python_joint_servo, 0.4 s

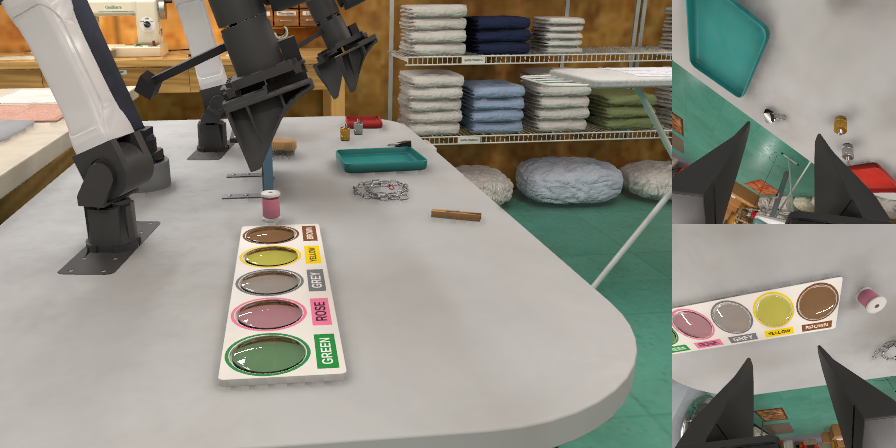R joints -12 -23 119 66 84 -20, 258 -340 133, 31 4 -95, -16 99 -1, 75. L joints -9 -13 117 51 83 26, 343 305 127, 44 -5 -90, -49 83 -29, 75. Camera 392 -1111 303, -4 95 -32, 100 4 -1
right.servo_j([-0.214, -0.394, 2.085, 1.150, 1.465, -0.355])
right.gripper.move(0.075)
left.servo_j([-0.160, -0.227, 2.039, 0.888, 1.448, 0.453])
left.gripper.move(0.075)

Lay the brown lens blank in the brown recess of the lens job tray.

finish()
